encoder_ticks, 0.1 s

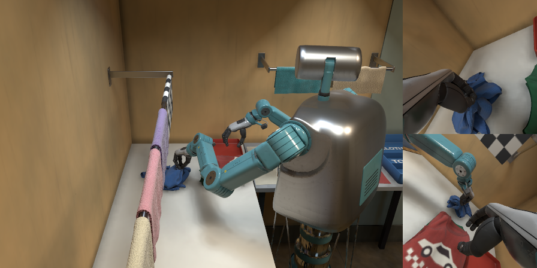R joints 36 21 -33 115 36 -79 5, 485 -66 179, 12 10 -99, 73 67 16, 39, tips 15 20 124, 21 74 125, 4 74 126. L joints 47 14 -45 77 5 -68 48, 626 135 82, 12 2 -99, -99 -11 -12, 0, tips 14 -48 120, 21 -53 125, 5 -52 123. Torso joints 333. Base. Camera -419 1155 986, 60 -66 -45, -74 -67 0
2454,2288,1674,3360,2457,1152,2100,39,15,20,124,21,74,125,4,74,126,2585,2211,1534,2925,2109,1272,2600,0,14,-48,120,21,-53,125,5,-52,123,333,0,0,2048

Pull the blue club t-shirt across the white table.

2454,2287,1674,3360,2457,1151,2100,39,15,20,124,21,74,125,4,74,125,2559,2246,1539,2986,2131,1266,2581,0,17,-62,113,20,-39,118,5,-49,122,333,0,0,2048
